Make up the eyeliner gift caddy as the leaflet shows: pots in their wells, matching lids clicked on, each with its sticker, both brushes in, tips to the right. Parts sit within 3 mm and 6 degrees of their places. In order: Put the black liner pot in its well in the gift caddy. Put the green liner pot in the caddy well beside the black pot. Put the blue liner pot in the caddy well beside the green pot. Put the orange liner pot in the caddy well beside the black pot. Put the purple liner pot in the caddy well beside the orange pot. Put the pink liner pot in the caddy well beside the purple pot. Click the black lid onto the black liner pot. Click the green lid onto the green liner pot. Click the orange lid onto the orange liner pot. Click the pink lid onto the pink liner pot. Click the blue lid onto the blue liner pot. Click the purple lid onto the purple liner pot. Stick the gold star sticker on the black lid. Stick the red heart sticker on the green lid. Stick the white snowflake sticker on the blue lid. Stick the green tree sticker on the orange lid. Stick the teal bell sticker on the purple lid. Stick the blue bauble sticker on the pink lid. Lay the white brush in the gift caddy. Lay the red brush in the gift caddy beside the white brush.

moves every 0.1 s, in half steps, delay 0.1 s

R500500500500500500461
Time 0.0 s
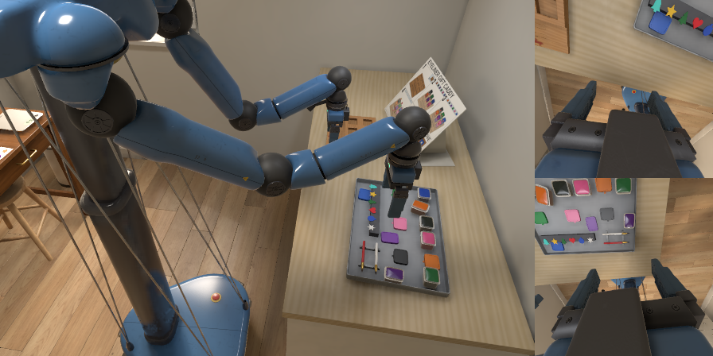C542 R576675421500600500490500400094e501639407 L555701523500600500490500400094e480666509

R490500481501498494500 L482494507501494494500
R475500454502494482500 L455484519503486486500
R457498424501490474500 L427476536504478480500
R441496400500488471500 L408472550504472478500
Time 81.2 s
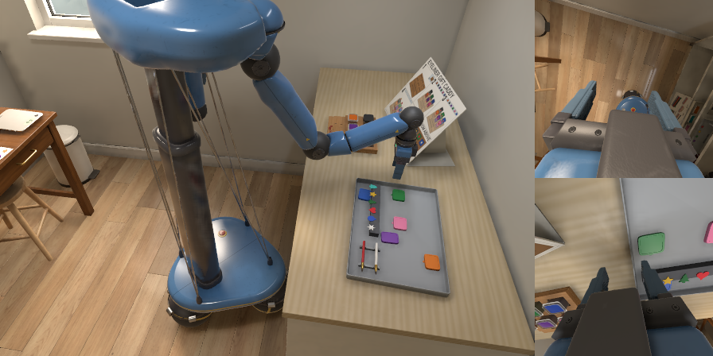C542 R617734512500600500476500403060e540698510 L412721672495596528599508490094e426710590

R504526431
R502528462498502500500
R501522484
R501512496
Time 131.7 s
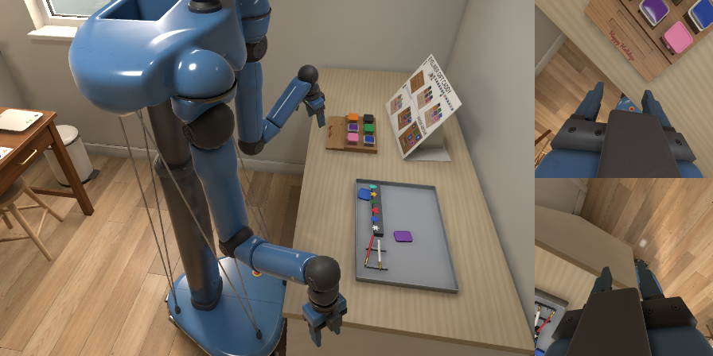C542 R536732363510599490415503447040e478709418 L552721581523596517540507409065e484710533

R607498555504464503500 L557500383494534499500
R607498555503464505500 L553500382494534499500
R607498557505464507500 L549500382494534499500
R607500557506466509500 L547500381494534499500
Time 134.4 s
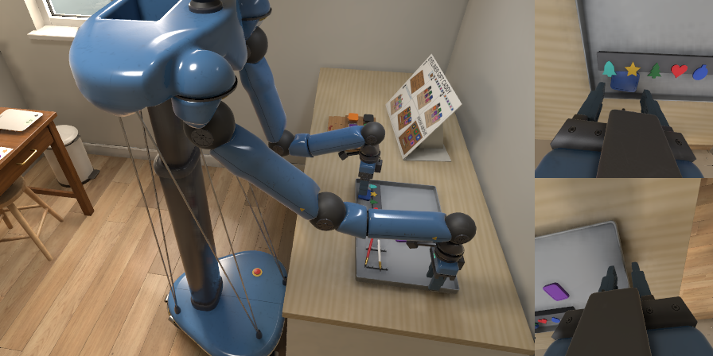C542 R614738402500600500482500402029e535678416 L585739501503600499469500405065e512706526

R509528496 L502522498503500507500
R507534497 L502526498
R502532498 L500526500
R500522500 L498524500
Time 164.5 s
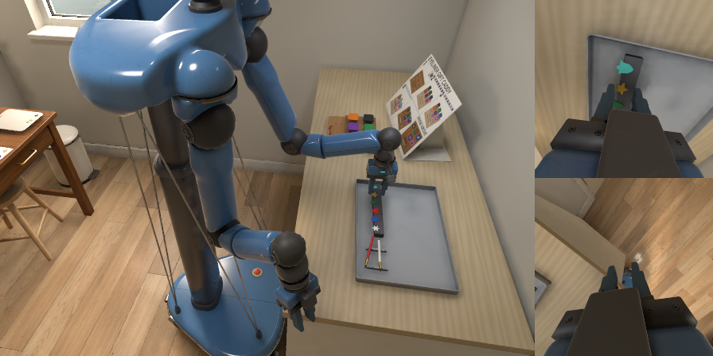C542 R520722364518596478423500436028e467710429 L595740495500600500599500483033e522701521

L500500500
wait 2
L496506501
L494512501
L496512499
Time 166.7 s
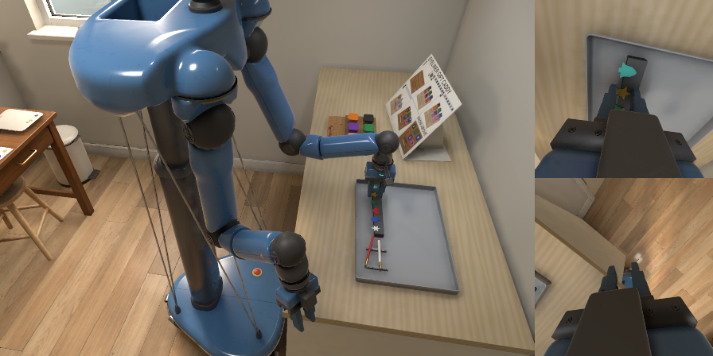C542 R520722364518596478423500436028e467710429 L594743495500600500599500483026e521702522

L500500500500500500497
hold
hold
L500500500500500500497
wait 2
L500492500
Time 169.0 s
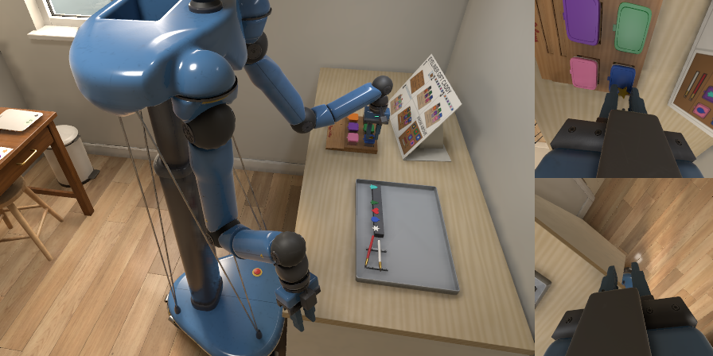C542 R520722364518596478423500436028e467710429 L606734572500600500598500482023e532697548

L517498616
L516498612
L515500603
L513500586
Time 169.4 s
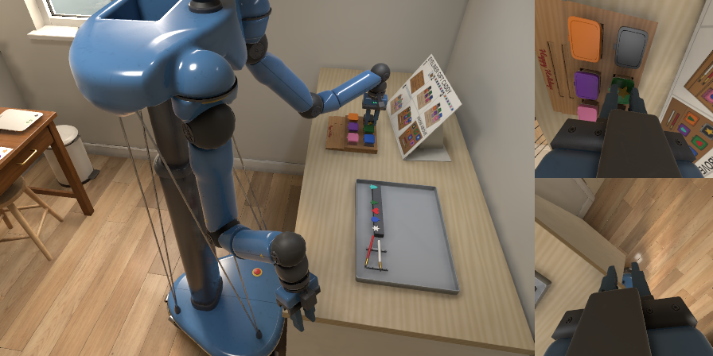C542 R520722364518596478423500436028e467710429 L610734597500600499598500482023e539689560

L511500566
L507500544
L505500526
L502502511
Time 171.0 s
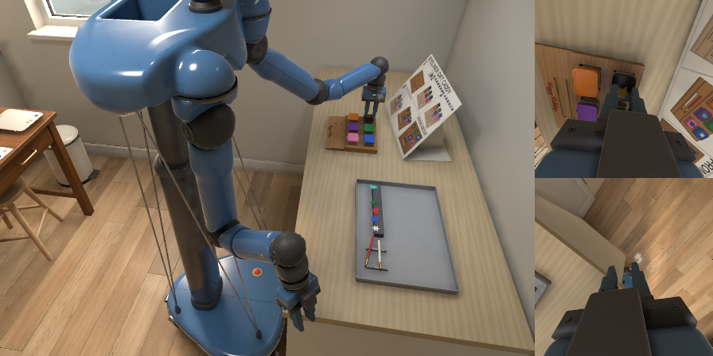C542 R520722364518596478423500436028e467710429 L612735611500600500598500482023e544680569

L498508502
L500506500
L500504500
L500502500500500502510
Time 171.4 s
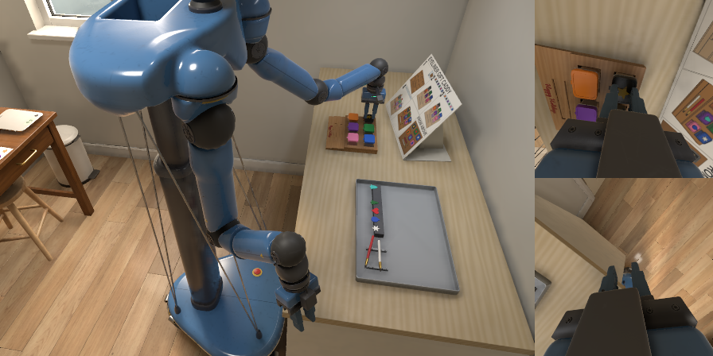C542 R520722364518596478423500436028e467710429 L612737611500600500598500482023e544680569

hold
L500500500500500500500
hold
hold
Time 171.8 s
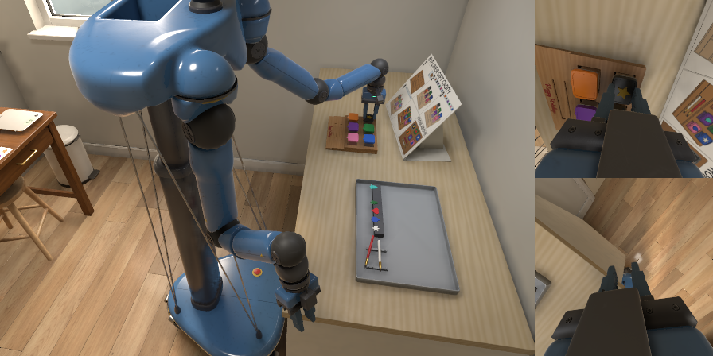C542 R520722364518596478423500436028e467710429 L612737611500600500598500482033e544680570

hold
hold
hold
L500500500500500500497
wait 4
L500500500500500500497
hold
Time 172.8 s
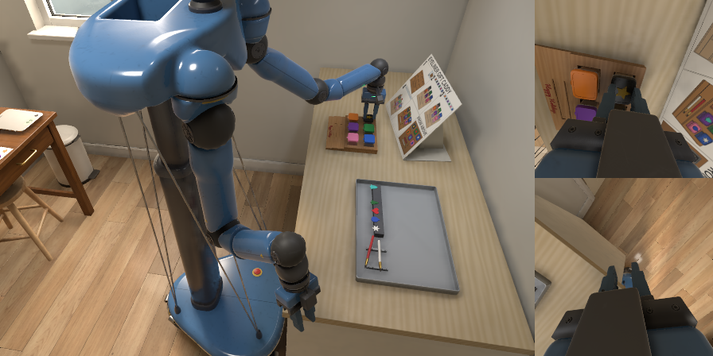C542 R520722364518596478423500436028e467710429 L612737611500600500598500482030e544680570

L500500500500500500497
hold
L498500500500500500497
hold
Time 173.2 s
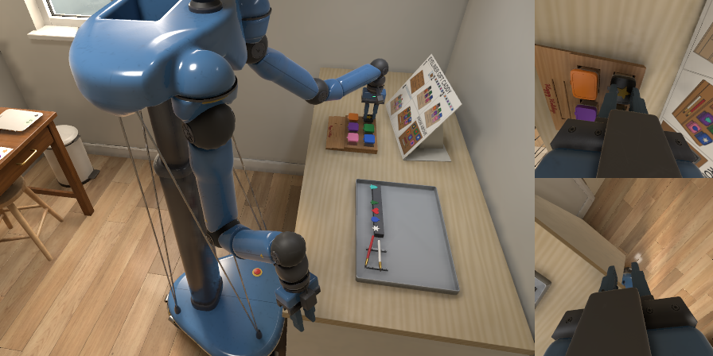C542 R520722364518596478423500436028e467710429 L612737611500600500598500482025e544680570

hold
L500500500500500500497
hold
hold
L500490500
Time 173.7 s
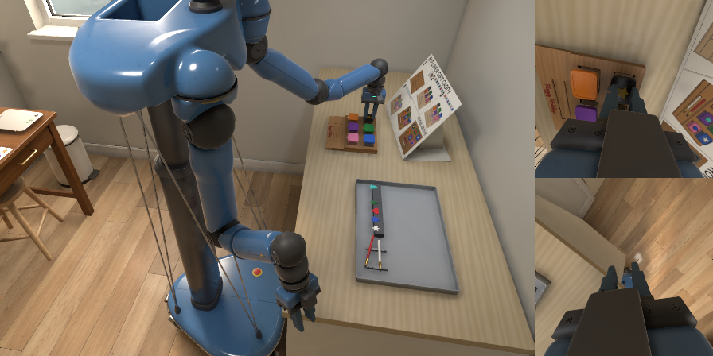C542 R520722364518596478423500436028e467710429 L612737611500600500598500482023e544680570

L500484500
L500486500
L498494498
hold
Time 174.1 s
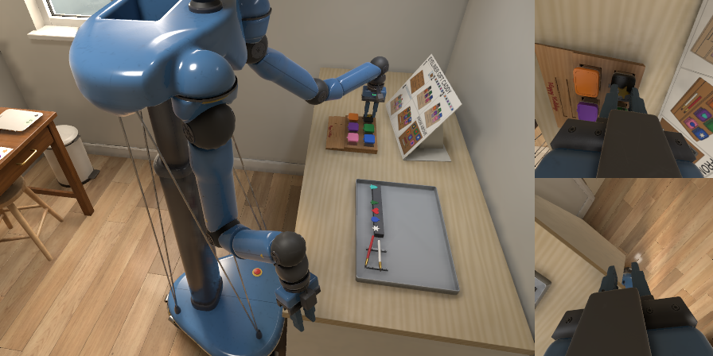C542 R520722364518596478423500436028e467710429 L612734611500600500598500482023e544680570

hold
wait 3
L500504500500498500500
L500510500500496500500
L500510500
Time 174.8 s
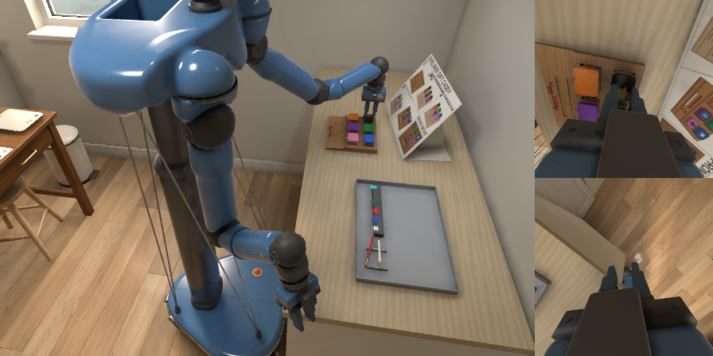C542 R520722364518596478423500436028e467710429 L612735611500600500598500483023e544680569

L500506500
L500504500
L500502500500500500510
hold
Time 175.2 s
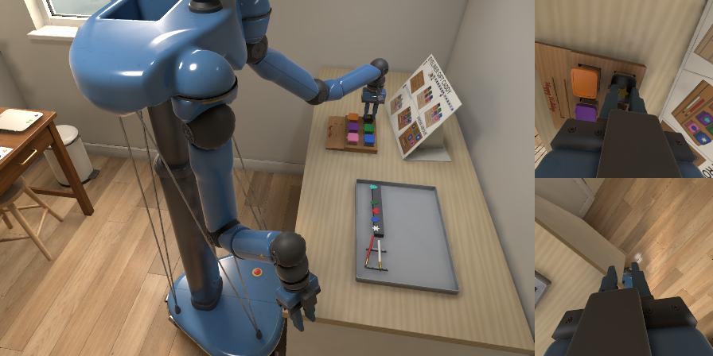C542 R520722364518596478423500436028e467710429 L612737611500600500599500484023e544680569

hold
hold
hold
hold
L500494500
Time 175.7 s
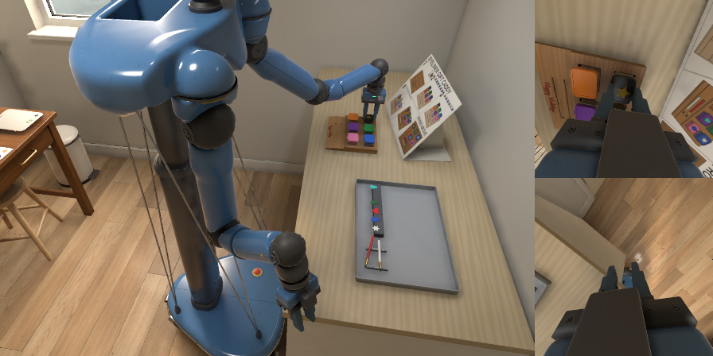C542 R520722364518596478423500436028e467710429 L612737611500600500599500484033e544680569

L500488500500500500467
hold
hold
hold
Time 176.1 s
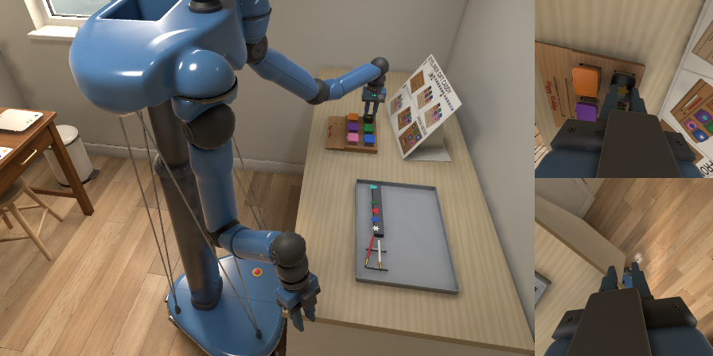C542 R520722364518596478423500436028e467710429 L612735611500600500599500484016e544680569

hold
hold
hold
L500502500
L500506500
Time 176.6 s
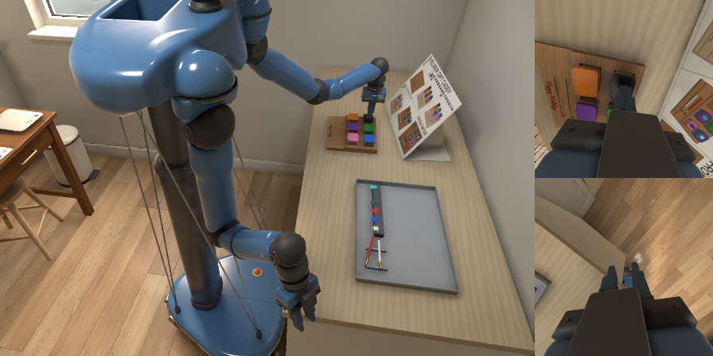C542 R520722364518596478423500436028e467710429 L612735611500600500599500484000e544680569

L500508500
L500510500
hold
hold
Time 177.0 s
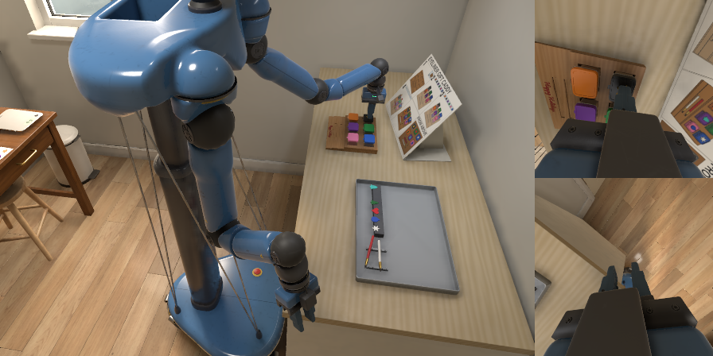C542 R519722364518596478423500436028e467710429 L612736611500600500599500484000e544680570

hold
L500500500
L499492496500500500532
L494482468
L489478436
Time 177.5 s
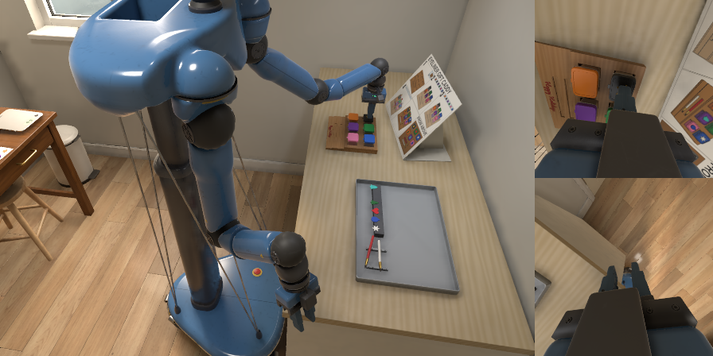C542 R520722365518596478423500436028e467710429 L612736611500600500599500484000e544680569

L485484405
L483492384
L481500376
L481502376
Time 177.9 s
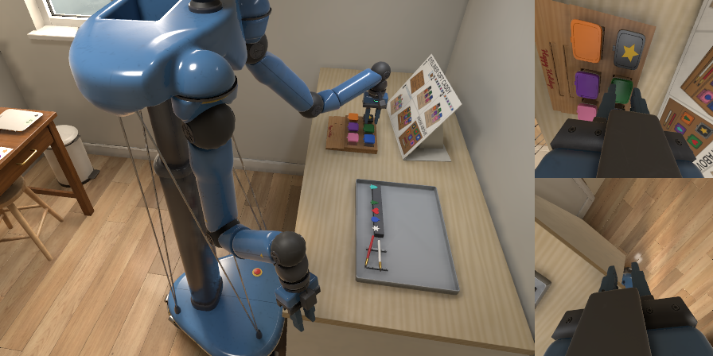C542 R519722364518596478423500436028e467710429 L609732592500600501599500484032e538690558

L481502377
L481500377498502500500
L481500376499502496500
L481500376500500492500
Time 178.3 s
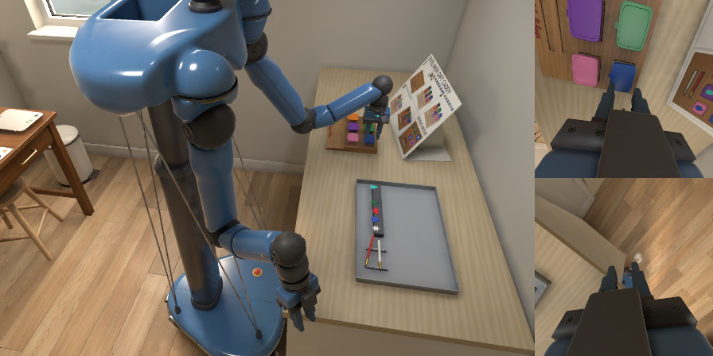C542 R520722365518596478423500436028e467710429 L605733565501600501599499483032e530698546

L481500377500500492500
L481500377
L483500376496500497500
L483500376496500497500
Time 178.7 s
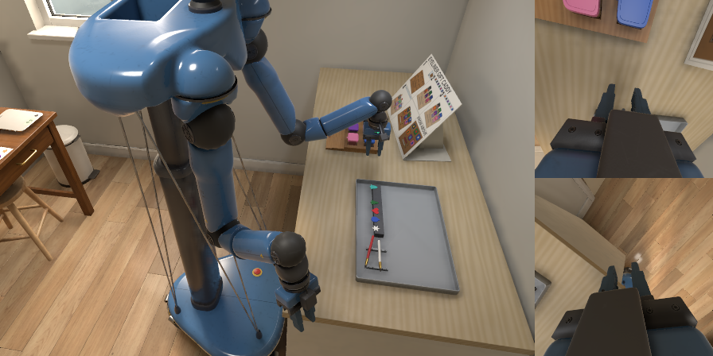C542 R519722364518596478423500436028e467710429 L600732538506600501598494483032e522703535

L483500378496500499500
L481500377
L481500376496500501500
L483500378497502504500
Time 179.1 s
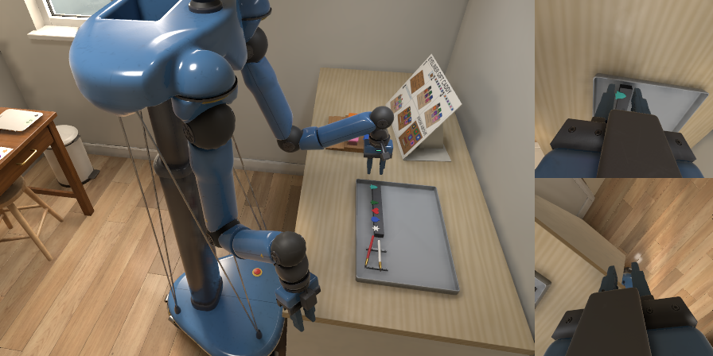C542 R520722364518596478423500436028e467710429 L596733511507600499598493483032e519703527

L484502382499502506500
L484506388500500508500
L486518409500500508500
L491528435501500506500
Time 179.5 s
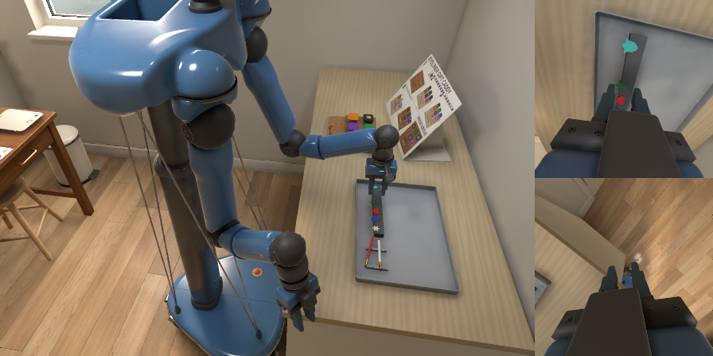C542 R520722364518596478423500436028e467710429 L592733485503600499598497483032e522701518

L495528464
L499522487
L498512498
L498504500
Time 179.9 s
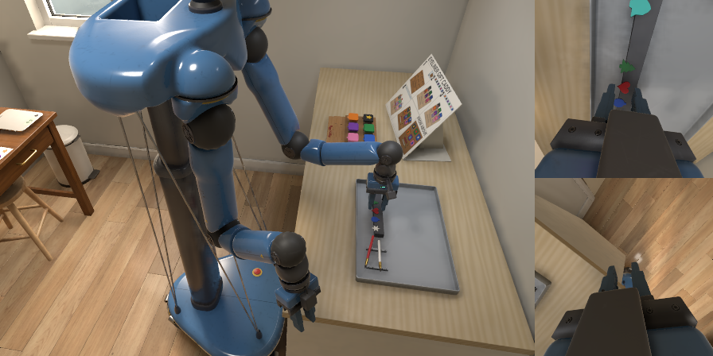C542 R520722364518596478423500436028e467710429 L590739476500600500598500483032e523700514

L500500500500500500500
hold
hold
L500510500500498500500
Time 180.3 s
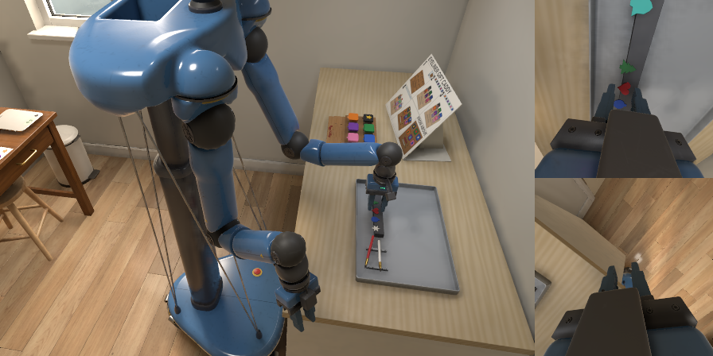C542 R520722364518596478423500436028e467710429 L590740476500600500598500483032e522700514

L498520502
L498516502
L500508500
L500504498
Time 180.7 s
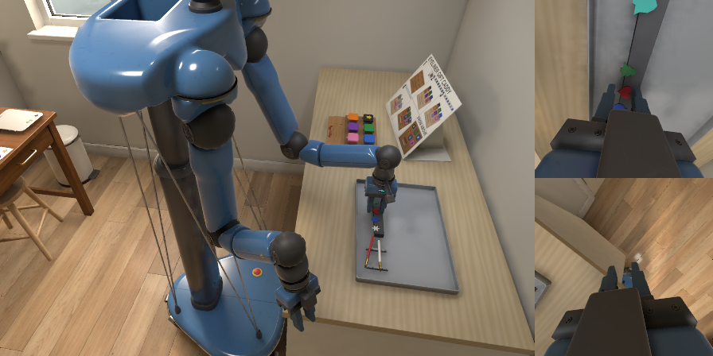C542 R520722364518596478423500436028e467710429 L590743476500600500599500483032e522700514

L500502500
hold
L500500500500500500497
hold
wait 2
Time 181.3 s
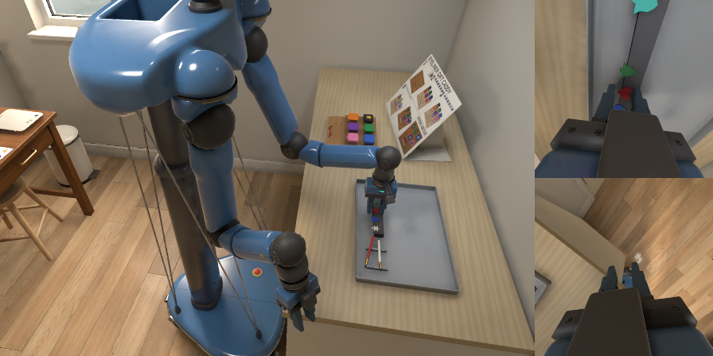C542 R520722364518596478423500436028e467710429 L590743476500600500599500484032e522700514

hold
L500500500500500500497
hold
L500500500500500500497
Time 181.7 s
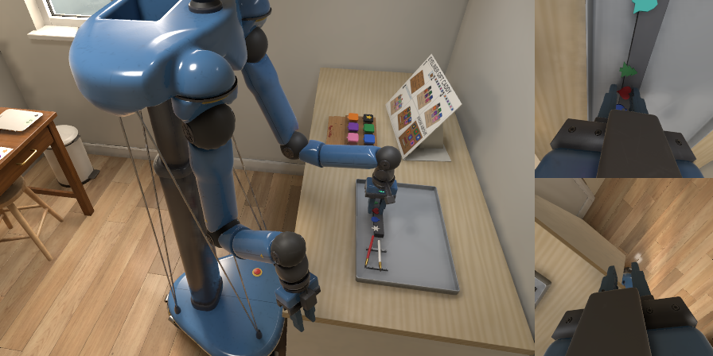C542 R520722364518596478423500436028e467710429 L590743476500600500599500483026e522700514

hold
L500500500500500500497
hold
hold
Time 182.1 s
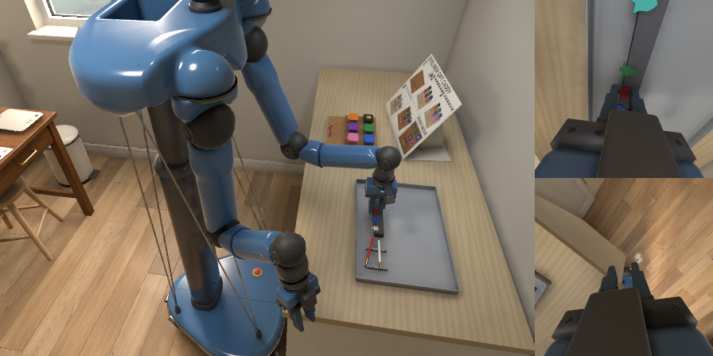C542 R520722364518596478423500436028e467710429 L590743476500600500599500483022e522700514

L500500500500500500497
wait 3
L500492500
L499480504
L502462519
L506452542
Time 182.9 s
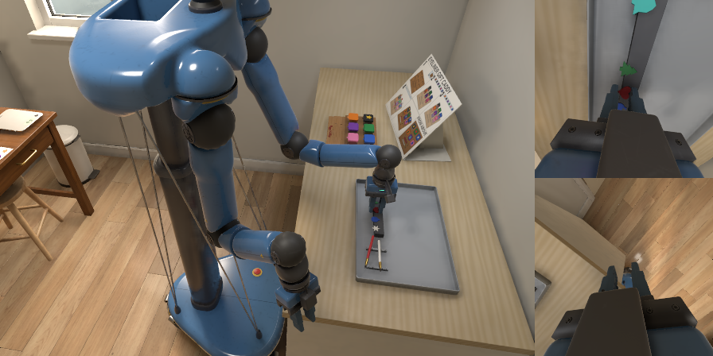C542 R520722364518596478423500436028e467710429 L590741476500600500599500483022e522700514

L511460576497500495500
L513478603496500491500
L514492617498500491500
L516498620501500494500
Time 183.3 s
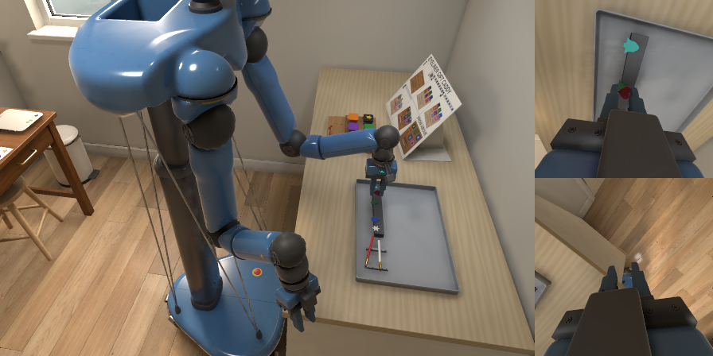C542 R520722364518596478423500436028e467710429 L593733491504600498599496484022e521702521

L516502618
L516502618504500499500
L518500618
L518500618504500501500
